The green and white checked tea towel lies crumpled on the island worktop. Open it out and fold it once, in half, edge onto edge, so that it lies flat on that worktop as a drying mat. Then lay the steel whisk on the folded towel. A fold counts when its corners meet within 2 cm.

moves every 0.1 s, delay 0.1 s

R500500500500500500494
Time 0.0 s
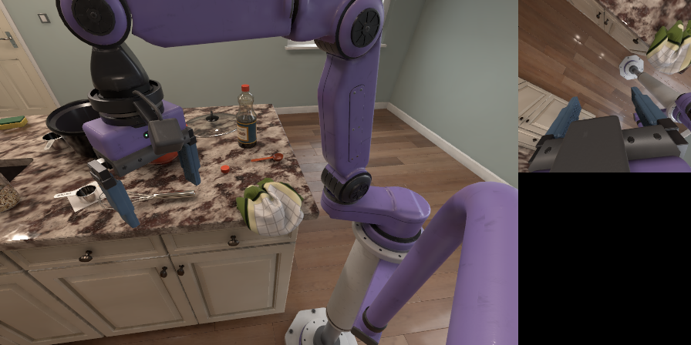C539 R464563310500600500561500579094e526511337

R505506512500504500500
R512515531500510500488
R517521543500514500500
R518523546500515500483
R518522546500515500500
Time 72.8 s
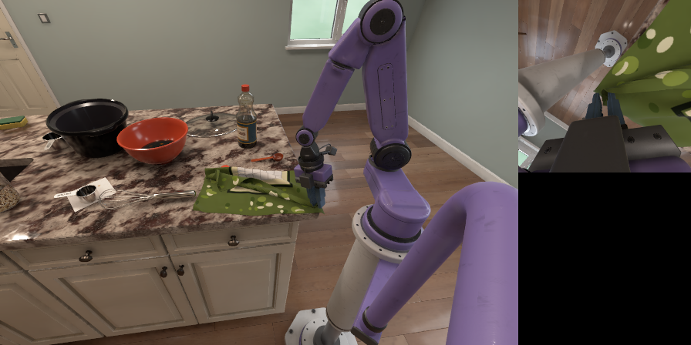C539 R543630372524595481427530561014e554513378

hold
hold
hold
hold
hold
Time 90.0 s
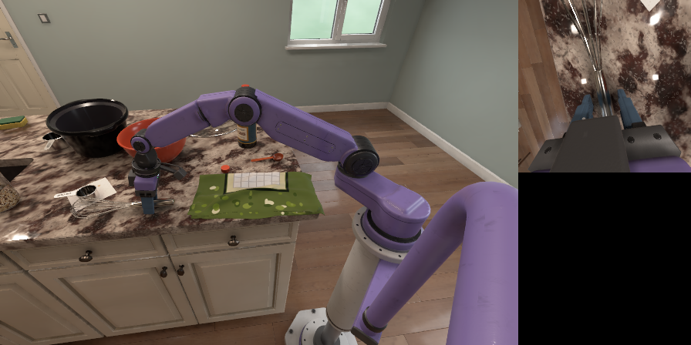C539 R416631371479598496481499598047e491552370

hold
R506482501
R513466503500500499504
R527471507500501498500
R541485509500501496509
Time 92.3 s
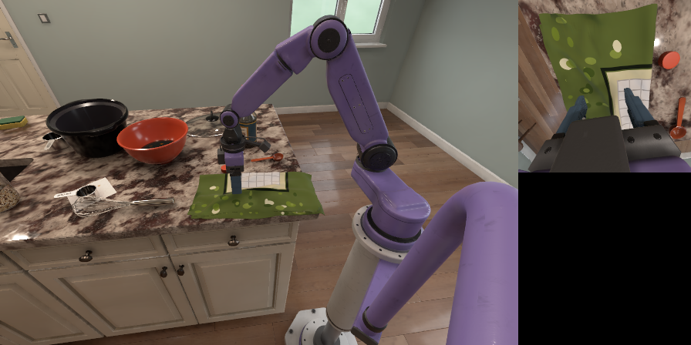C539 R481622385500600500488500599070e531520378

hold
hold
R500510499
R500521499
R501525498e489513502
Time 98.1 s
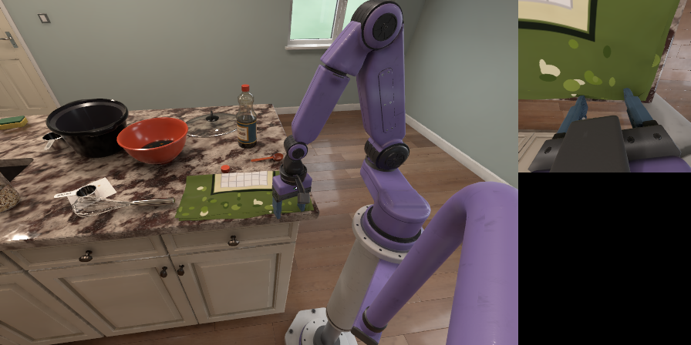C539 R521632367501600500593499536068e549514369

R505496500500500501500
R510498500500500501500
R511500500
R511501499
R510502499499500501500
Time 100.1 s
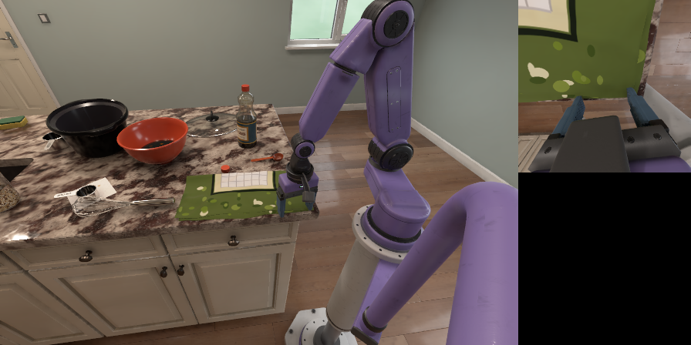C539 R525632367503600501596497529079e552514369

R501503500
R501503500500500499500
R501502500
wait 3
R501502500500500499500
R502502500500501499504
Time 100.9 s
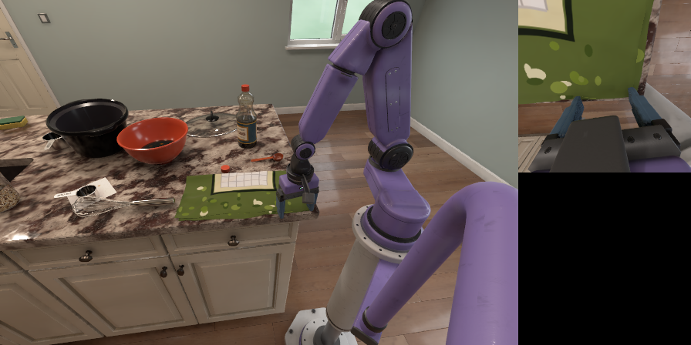C539 R526632367502600501596498529084e552514369

R503502500500502499500
R503502500500502499506
R504502500
R503503500500501499500
R503502500
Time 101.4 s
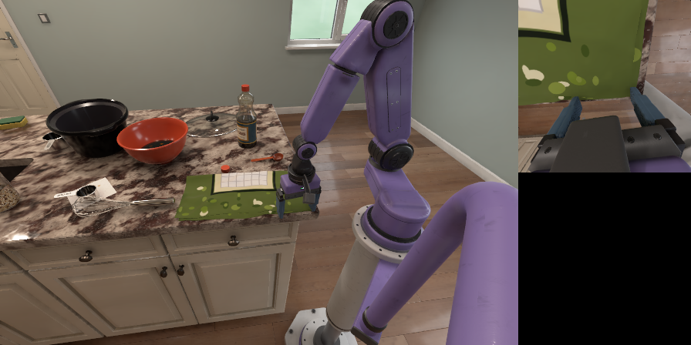C539 R526632367501600501597499526090e553514369

hold
hold
R503498501500500499500
R502493501499500500497
R497480501499498501496
R489469501500494502500
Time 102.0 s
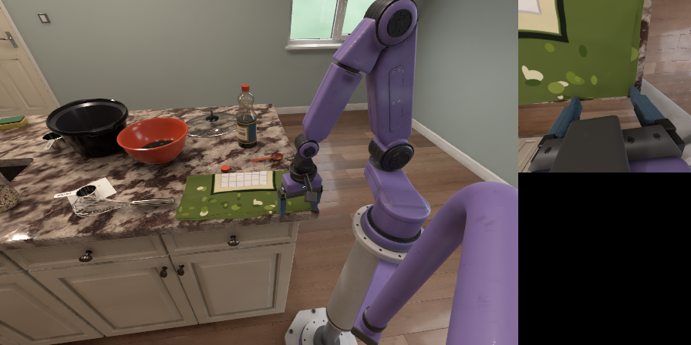C539 R527630367501600500597499526090e558512370

R468474503501485502500
R448484505502477502491
R439488505503474502500
R437488505503473502495
R437488505503472502500
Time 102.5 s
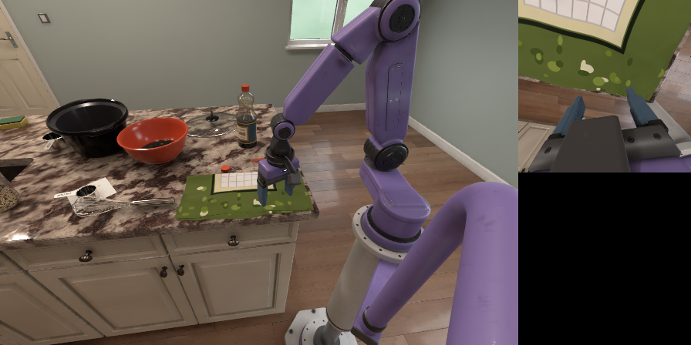C539 R503618369497600503581501558073e550513371

R438489505503472503494
R438490505502473503500
R438491505502474503496
R439496504502475503500
R440501502502477504496e462523501
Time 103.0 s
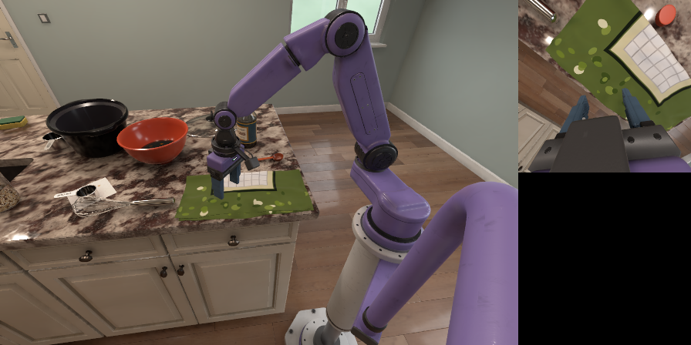C539 R469613371491600504542500591063e528520371

R441505501501479504500
R441508500500480504497
R441509499500480505500
R441509500501480505496
R442509500501480504500
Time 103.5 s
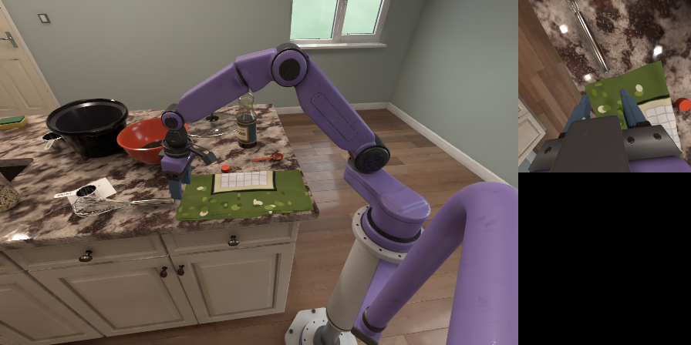C539 R436616372484599500503501600052e506536371

R446509500500481504500
R467506500500489503500
R489502500
R498499500500500501500
hold
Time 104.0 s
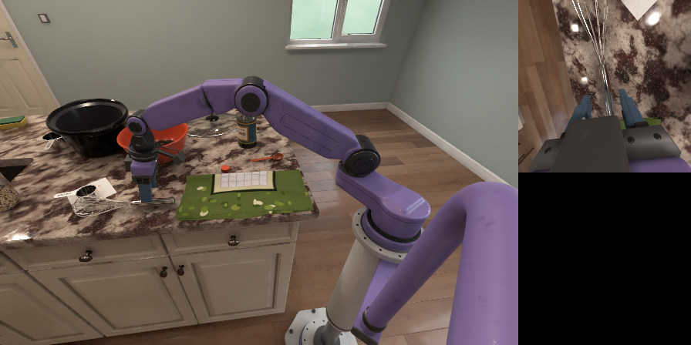C539 R418619371480598496481500598052e495546370

R500502500500500501497
R498512500500501500500
R496522501500502500500
R495527502500502500500
R496525501500502500500
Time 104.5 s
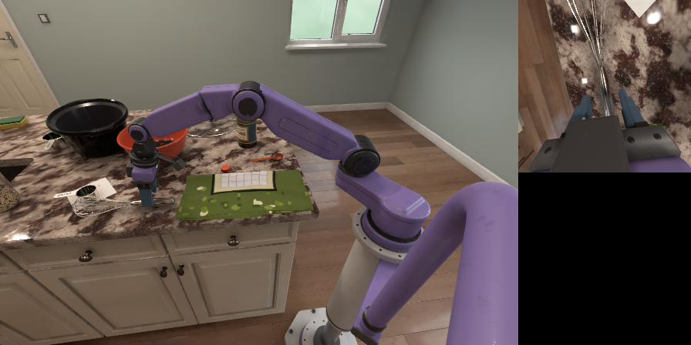C539 R417627372480598497483500599049e492550370

R497515500
R499505501
hold
R500500500500500500460
R500500500500500500460e502503501
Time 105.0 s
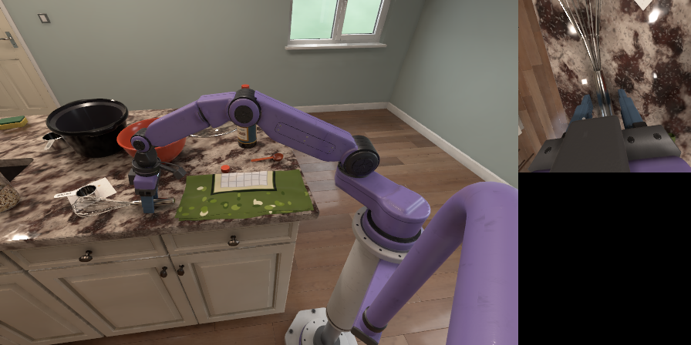C539 R416631372480598497484500599022e491553370

R500500500500500500478
hold
R501497499
R504485500
R509473502
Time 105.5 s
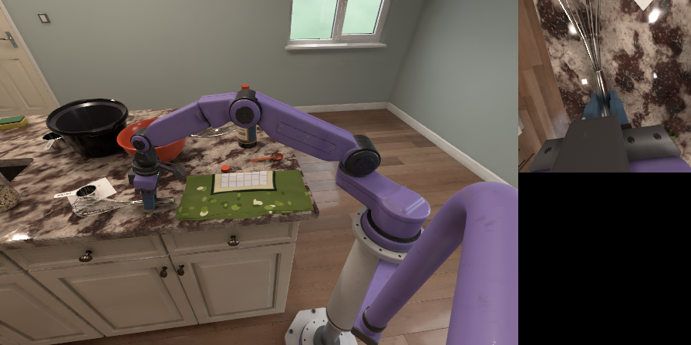C539 R417628372480598497484500599022e492552370

R521470506
R530474507
R522484505
R508495501
R501500500
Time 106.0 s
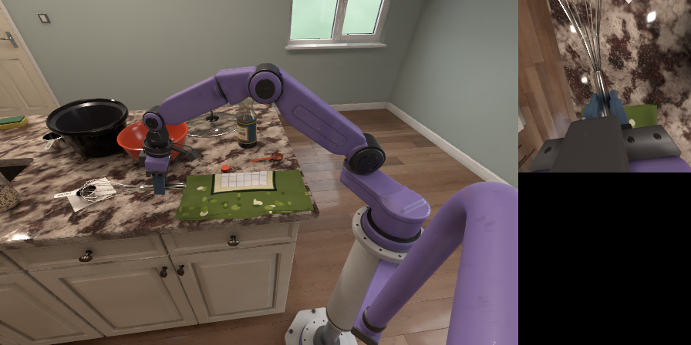C539 R427618374479598497484500599022e502541372

hold
R503500501
R521500504500501500500
R541500509
R550500511
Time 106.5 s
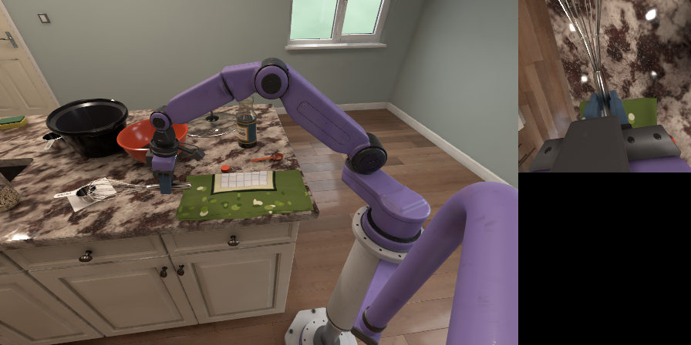C539 R436618377479598497485500599022e509535374

R551500510
R550500510500501500500
R550500510
R551500510
R551500511500501499500
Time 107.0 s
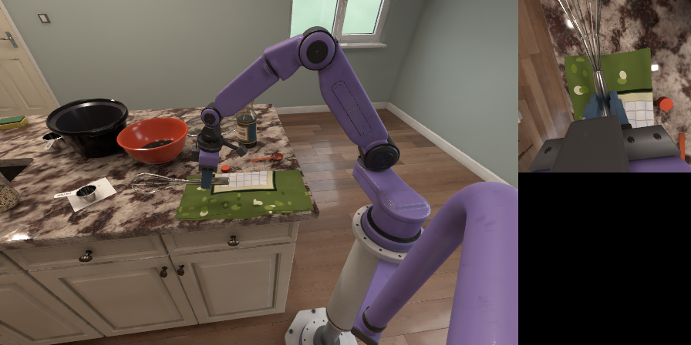C539 R461618382479598497486500599022e526525377

R550500511
R550500510
R550501510e532484502
R548502510500501499500e529485502
R543505509e523490501
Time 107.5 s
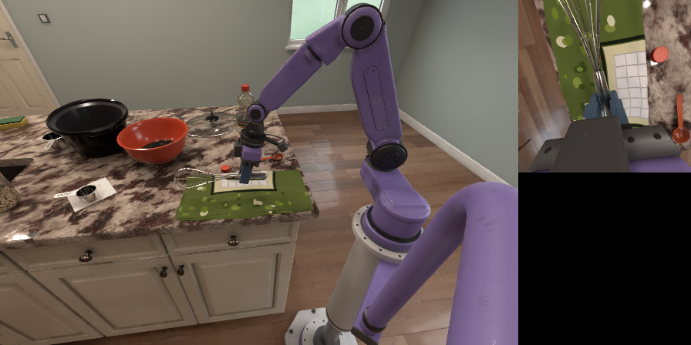C539 R491618388479598498487500599022e549514379

R536510507e515494502
R525517504e502500504
R515522502
R507521501
R502517501
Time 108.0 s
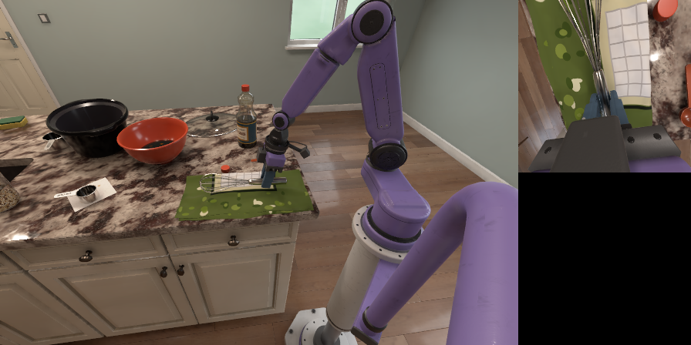C539 R504628391480598498488500599022e550515381

R500509500
hold
R500500500
hold
R500500500500500500525
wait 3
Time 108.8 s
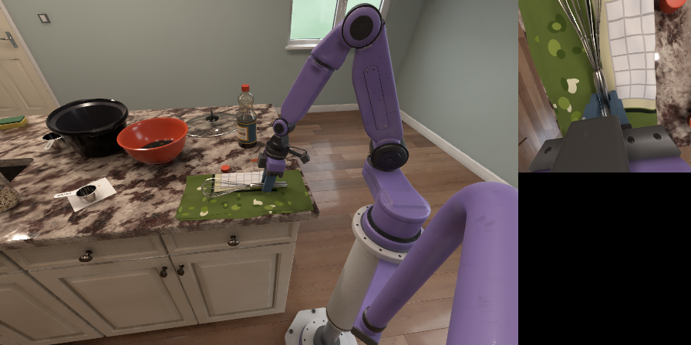C539 R504630391480598498488500599030e547516382

hold
hold
R500497500
R502482500
R504467500500500500511
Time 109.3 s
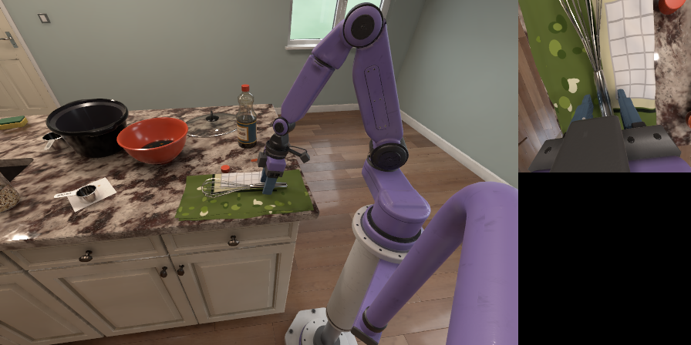C539 R504629391480598498488500599047e548516382

R507459498500500499500
R510456495500500497529
R512455493500500494500
R513454491501500493540
R514453490501500493524
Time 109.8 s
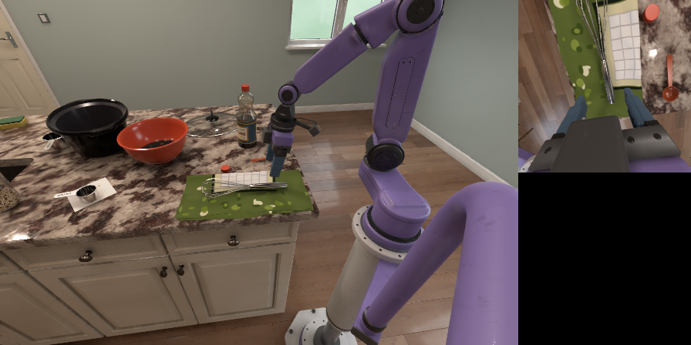C539 R510603388486599499488500599087e571508374

R514456490500500493500
R509473493500500495500
R503491497
hold
hold
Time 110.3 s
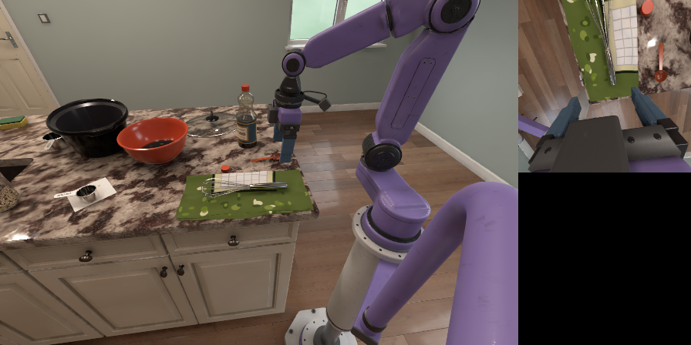C539 R514590385493600499488500599094e579508371

hold
hold
hold
hold
hold
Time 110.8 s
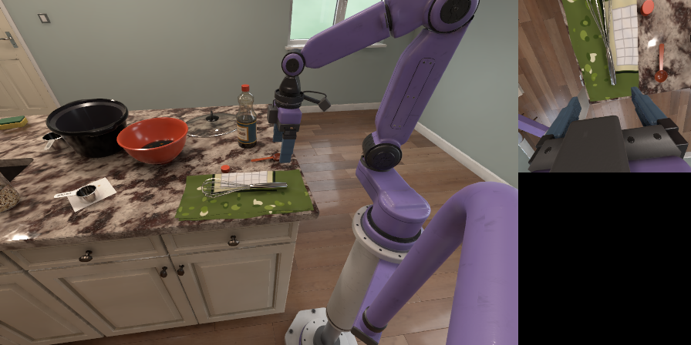C539 R513590385493600499488500599094e578508371

hold
hold
hold
hold
hold
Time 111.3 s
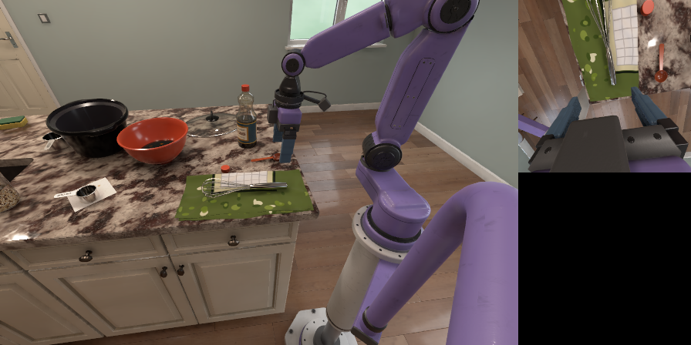C539 R513590385493600499488500599094e578508371

done
